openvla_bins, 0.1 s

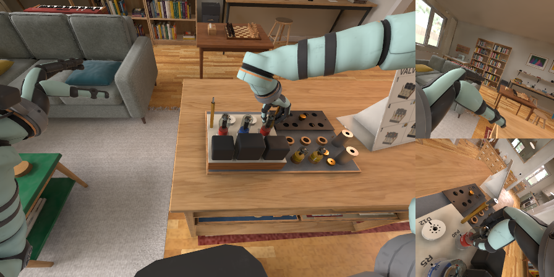R 200 -60 521, -3 62 78, 99 -9 11, 25, tips 12 20 104, 18 58 105, 4 57 105. L -234 -119 325, 61 -36 70, 67 71 -22, 81, tips 13 10 103, 18 -89 104, 3 -89 105. Base. Camera 512, 3 -62 -78

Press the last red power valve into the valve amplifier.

128 130 131 128 128 128 32 128 128 128 128 128 128 128 128 128 128 128 128 128 128 128 255 128 128 128 128 128 128 128 128 128 128 128 128
